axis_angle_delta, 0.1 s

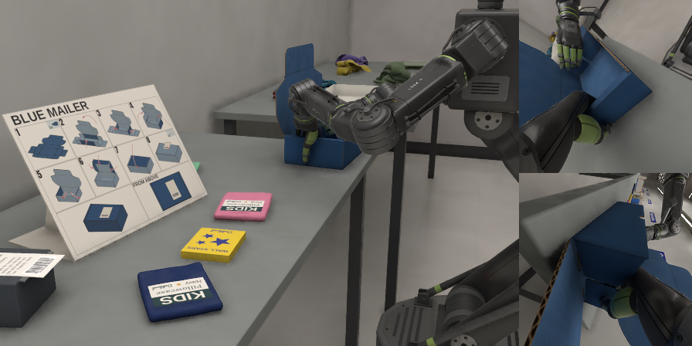R 468 -140 49, 87 -7 -49, 9 100 1, 0, tips 15 44 122, 21 56 121, 4 56 118, -12 73 122, -28 75 109. L 469 122 24, 21 6 -98, 8 99 8, 5, tips 16 -45 122, 21 -65 124, 5 -64 124, -12 -64 121, -27 -66 109. Base. Camera 55 1624 466, 33 -90 -30, -94 -34 -1

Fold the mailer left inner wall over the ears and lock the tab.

right position: 0.0 -0.1 -0.7; rotation: -0.51 0.81 -0.29 0.3; thumb: 0.6 2.5 -1.4; index: -0.1 -1.2 -0.5; middle: 0.0 -1.0 -0.5; ring: 0.0 0.0 0.0; little: 0.0 0.0 0.0
left position: 0.0 -0.4 0.1; rotation: -0.98 -0.19 -0.10 0.3; gripper: 0.0; thumb: 0.3 -2.0 -1.0; index: 0.0 0.7 -0.2; middle: 0.0 0.8 -0.3; ring: 0.0 0.4 -0.1; little: 0.0 0.2 0.0
base: 0.0 0.0 0.0
